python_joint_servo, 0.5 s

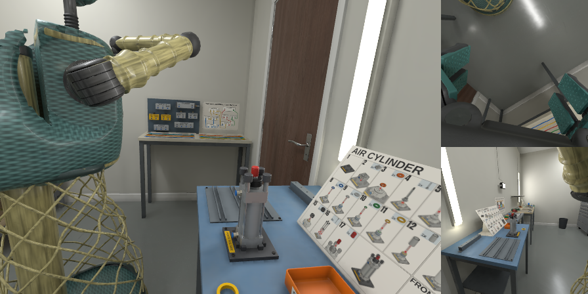R joints 116 -13 103 101 116 91 -62, 321 370 432, 0 0 -100, 0 100 0, 112. Torso joints 712. Base. Camera -98 -977 376, 67 70 -22, 73 -68 6
arm.servo_j([2.026, -0.227, 1.801, 1.769, 2.029, 1.592, -1.087])
arm.gripper.move(0.112)
torso.move(0.712)
base.move(0.000, 0.000, 0.000)

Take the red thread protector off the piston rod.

base.move(0.000, 0.000, -0.297)
